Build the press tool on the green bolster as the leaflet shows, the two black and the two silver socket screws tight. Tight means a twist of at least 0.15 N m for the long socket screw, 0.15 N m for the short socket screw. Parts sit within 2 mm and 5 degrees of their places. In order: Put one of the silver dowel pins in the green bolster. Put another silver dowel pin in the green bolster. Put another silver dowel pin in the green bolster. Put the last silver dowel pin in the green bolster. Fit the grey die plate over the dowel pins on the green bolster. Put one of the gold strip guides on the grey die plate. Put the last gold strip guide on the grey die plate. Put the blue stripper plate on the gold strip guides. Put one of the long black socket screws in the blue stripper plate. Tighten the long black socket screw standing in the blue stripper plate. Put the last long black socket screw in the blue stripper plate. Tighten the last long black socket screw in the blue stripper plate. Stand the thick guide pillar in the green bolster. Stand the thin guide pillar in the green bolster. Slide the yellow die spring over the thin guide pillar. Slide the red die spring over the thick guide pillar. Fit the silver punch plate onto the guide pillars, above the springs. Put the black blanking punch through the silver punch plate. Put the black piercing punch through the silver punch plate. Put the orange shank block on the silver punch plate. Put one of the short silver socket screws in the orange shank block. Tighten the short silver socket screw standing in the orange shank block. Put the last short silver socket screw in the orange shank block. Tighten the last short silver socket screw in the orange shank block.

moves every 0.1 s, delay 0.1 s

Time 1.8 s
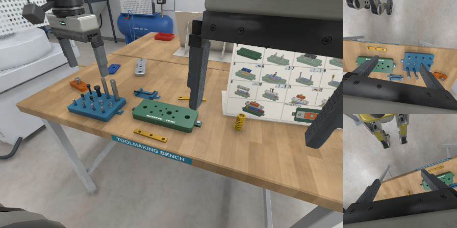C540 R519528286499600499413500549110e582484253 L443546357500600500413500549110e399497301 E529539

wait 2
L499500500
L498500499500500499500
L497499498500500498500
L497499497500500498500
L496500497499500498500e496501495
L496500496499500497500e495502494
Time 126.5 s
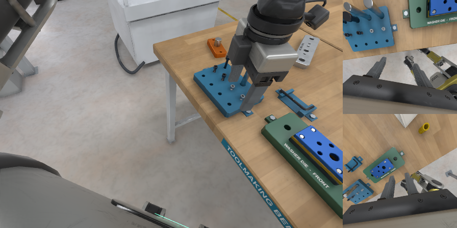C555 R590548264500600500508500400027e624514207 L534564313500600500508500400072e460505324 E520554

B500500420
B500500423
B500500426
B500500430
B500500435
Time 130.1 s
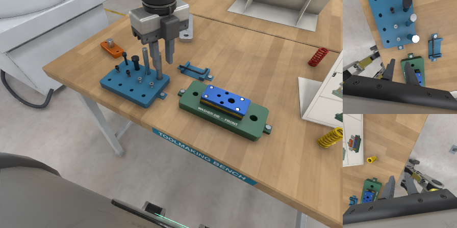C555 R589548264500600500508500400027e624513204 L492566340500600500579500561027e423501322 E520554

L480500513500466500500
L480501513500466500500
L479501513500467500500
L479501514500467500500e489499494
L479503514500467500500
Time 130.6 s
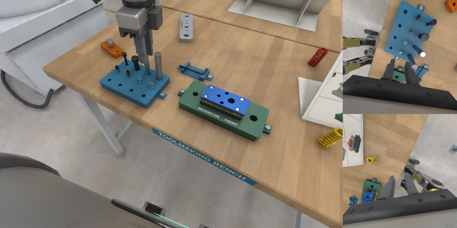C555 R589548264500600500508500400027e624513204 L479566348500600500521500598027e414502318 E520554

L479504513500467500500
L479508513500466500500
L480512513500466501500
L482517512500467500500e494504498
L484521510500467500500e495504498
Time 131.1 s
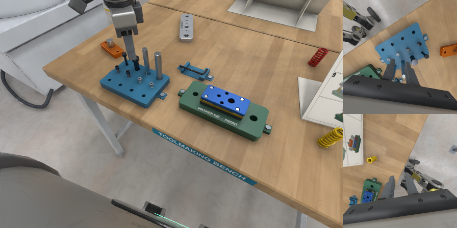C555 R589548264500600500508500400027e624513204 L469570355500600500464500593027e409504316 E520554

L487524508500467500500e496511501
L491527505500469500500e497517503
L496525503500475500500
L499520501500482500500
L499516500500490500500
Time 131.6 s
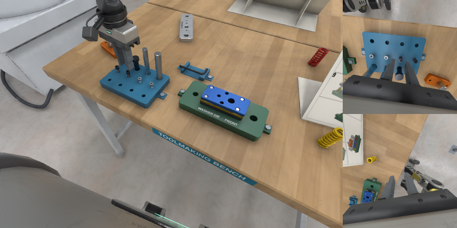C555 R589548264500600500508500400027e624513204 L464583358500600500419500559027e407510317 E520554

L500515500
L500510501
L500505500
hold
hold
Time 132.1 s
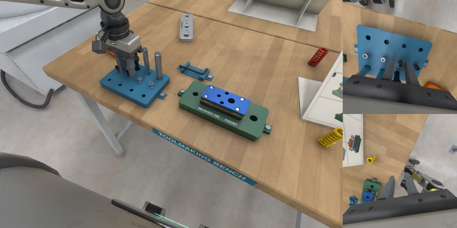C555 R589548264500600500508500400027e623513204 L463589359500600500414500551027e408512318 E520554

hold
L500499501501500500473
hold
hold
L499500500
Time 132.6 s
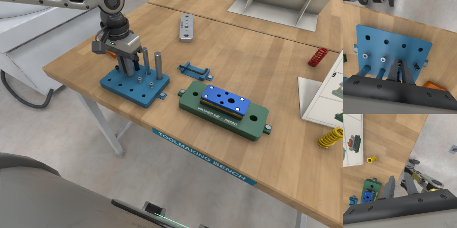C555 R589548264500600500508500400027e624513204 L463589359500600501414500551012e408512318 E520554

hold
hold
hold
L500487500
L501472500500498500500
L505459498500490500500
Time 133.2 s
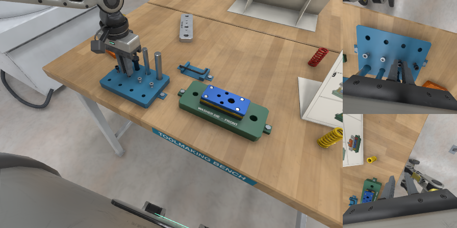C555 R589548264500600500508500400027e624513204 L463587359500600501414500551012e407512317 E520554

L510451496500481500500e503479496
L522451492499475500500e513474500
L535458488499471500500
L547472484500469500500
L554485481500467500500
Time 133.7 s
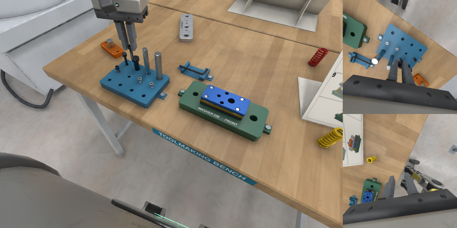C555 R589548264500600500508500400027e624513204 L472563355500600500401500517012e412501317 E520554

L558494480499466499500e544483510
L559499480499465499500e548484508
L558500480500464499500e549486505
L558500480500464499500e550489503
L558500480500465499500e552492499
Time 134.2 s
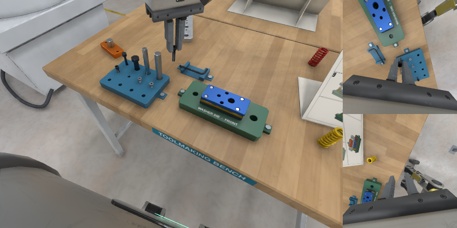C555 R589548264500600500508500400027e624513204 L506559343500600500414500449012e442491321 E520554

L557502480500467499500e553495496
L555508481500469500500e552500494
L549516483500472500500e549505493
L533525489500478499500
L516529495500485499500
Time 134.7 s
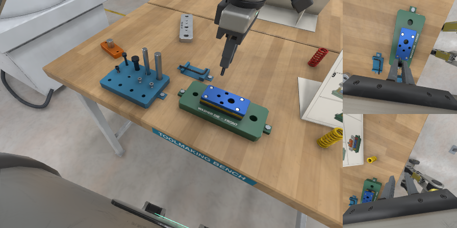C555 R589548264500600500508500400027e623513204 L533563334499600500452499412012e465490319 E520554

L504526499500492499500
L500520500
L500511500501499500500
L500504500
hold
